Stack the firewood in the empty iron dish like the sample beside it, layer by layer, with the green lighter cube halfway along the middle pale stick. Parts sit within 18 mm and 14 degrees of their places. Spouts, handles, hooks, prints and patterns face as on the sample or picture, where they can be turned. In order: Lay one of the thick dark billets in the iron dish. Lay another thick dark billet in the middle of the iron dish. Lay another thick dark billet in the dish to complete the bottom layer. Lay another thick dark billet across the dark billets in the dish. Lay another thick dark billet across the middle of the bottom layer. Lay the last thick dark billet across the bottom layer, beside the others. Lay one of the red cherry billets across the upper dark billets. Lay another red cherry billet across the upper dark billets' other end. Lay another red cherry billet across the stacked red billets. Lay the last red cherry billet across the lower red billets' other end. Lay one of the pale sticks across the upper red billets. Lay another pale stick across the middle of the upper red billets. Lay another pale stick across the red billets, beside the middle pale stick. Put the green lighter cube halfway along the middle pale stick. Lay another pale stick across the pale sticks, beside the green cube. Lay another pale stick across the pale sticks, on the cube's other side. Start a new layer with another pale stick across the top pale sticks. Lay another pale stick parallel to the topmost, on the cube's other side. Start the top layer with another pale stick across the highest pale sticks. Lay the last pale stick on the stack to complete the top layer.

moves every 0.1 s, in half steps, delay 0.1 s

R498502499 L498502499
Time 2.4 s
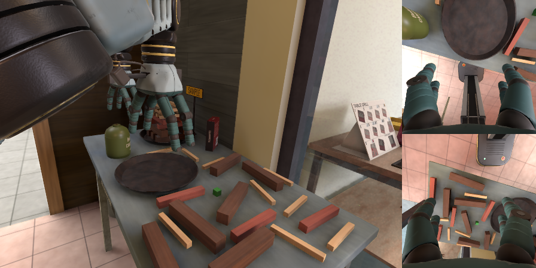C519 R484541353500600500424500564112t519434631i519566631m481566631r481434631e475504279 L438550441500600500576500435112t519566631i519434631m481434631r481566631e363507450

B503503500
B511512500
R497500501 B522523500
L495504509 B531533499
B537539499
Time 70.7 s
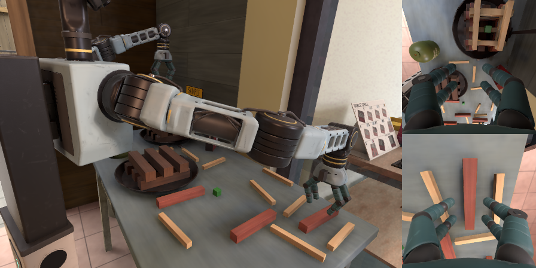C519 R603606393501600500553499415047t519468631i519532631m481531631r481469631e540540350 L456530543500600500582500557045t519531631i519470631m481470631r481531631e397502502

R499546497500502500500t500505500
R499556497t500505500i500492499m500492499r500508499
R499554497t500502500i500499500m500499500r500501500
R499544497t500505499i500492498m500491498r500508498
R498526499t500499501i500502501m500502501r500498501
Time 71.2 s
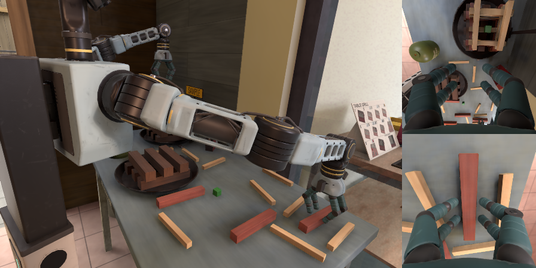C519 R603616392500600500553500415034t519475630i519525630m481524631r481476630e540544353 L456530543500600500582500557045t519531631i519470631m481470631r481531631e397502502

Rt500498501
Rm500504501r500496501
hold
Ri500501500
hold
Rt500505500i500494500m500494500r500505500
R498502499i500495500
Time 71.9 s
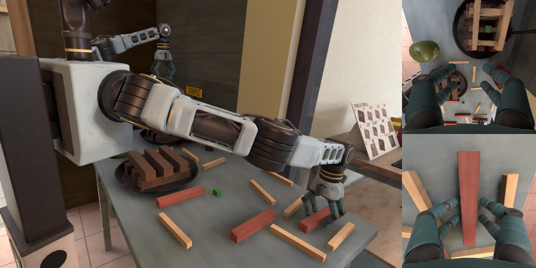C519 R603617392501600500553499415036t519474631i519526631m481525631r481474631e539544353 L456530543500600500582500557045t519531631i519470631m481470631r481531631e397502502

Rt500506500i500494500m500494500r500505500
Rt500506500i500494500m500494500r500505500
R498502499t500506500i500494500m500494500r500505500
Rt500502499i500498499m500497499r500502499
Rt500510496i500484494m500484494r500515495
Rt500519492i500471486m500471486r500528487
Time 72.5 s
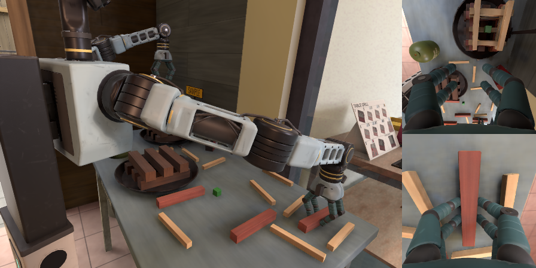C519 R603617392501600500553499415023t519480631i519520631m481519631r481480631e539544353 L456530543500600500582500557045t519531631i519470631m481470631r481531631e397502502

R498494499t500524488i500464480m500464479r500536480
R498480499r500535481
R491464503t500523489
R474452509t500522490
R449446522
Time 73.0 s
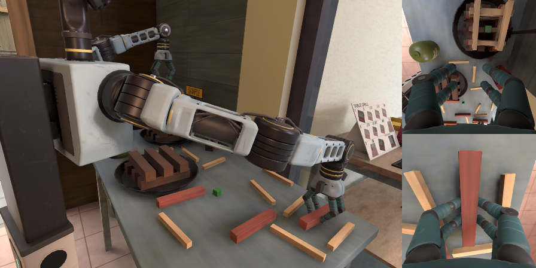C519 R602613393501600500553499415021t519482630i519519631m481518631r481481631e539543351 L456530543500600500582500557045t519531631i519470631m481470631r481531631e397502502

R422446536
R398450550
R382456555
R375460557
R373466559499498502500
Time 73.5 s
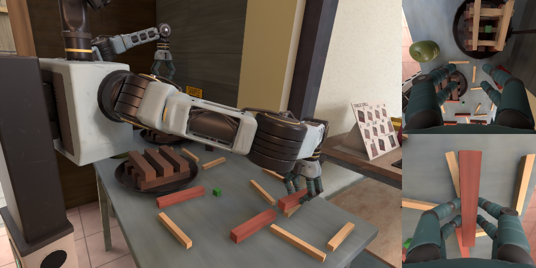C519 R583603403502600500553499415021t519482630i519519631m481518631r481481631e538538341 L456530543500600500582500557045t519531631i519470631m481470631r481531631e397502502

R372468561
R371472562e504492508
R370474562
R370476562
R370476562
